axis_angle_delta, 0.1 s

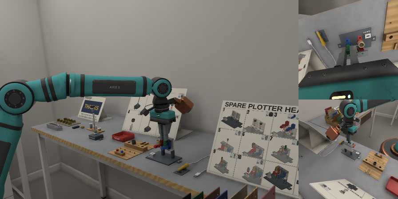R 838 -174 114, 2 0 -100, -29 96 0, 12. Camera 286 -1141 491, 45 88 -18, 88 -46 -8

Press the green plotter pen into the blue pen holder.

position: 0.0 0.0 -0.4; gripper: 0.0
